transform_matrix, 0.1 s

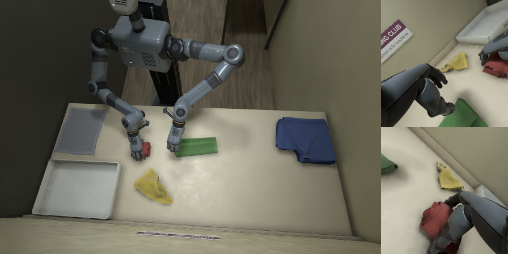R 560 73 24, 0 1 -100, 95 32 0, 96, tips 17 -13 122, 29 102 125, 6 107 125, -18 107 121. L 513 277 152, 8 -1 -100, -100 6 -8, 49, tips 17 -14 123, 27 -80 124, 6 -80 125, -16 -80 121. Base. Camera 816 482 1196, -37 -12 -92, -23 97 -4
right matrix: -0.319 0.948 -0.001 0.560 0.948 0.319 0.011 0.073 0.010 0.003 -1.000 0.024; gripper: 0.096; thumb: 0.017 -0.013 0.122; index: 0.029 0.102 0.125; middle: 0.006 0.107 0.125; ring: -0.018 0.107 0.121
left matrix: -0.062 -0.995 0.076 0.513 -0.998 0.062 -0.010 0.277 0.005 -0.076 -0.997 0.152; gripper: 0.049; thumb: 0.017 -0.014 0.123; index: 0.027 -0.080 0.124; middle: 0.006 -0.080 0.125; ring: -0.016 -0.080 0.121
base: 0.000 0.000 0.000

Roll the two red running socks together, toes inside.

right matrix: -0.319 0.948 0.000 0.559 0.948 0.319 0.012 0.073 0.011 0.004 -1.000 0.019; thumb: 0.017 -0.012 0.122; index: 0.029 0.106 0.123; ring: -0.018 0.107 0.122
left gripper: 0.050; thumb: 0.017 -0.013 0.123; index: 0.026 -0.080 0.124; middle: 0.006 -0.079 0.125; ring: -0.015 -0.079 0.121
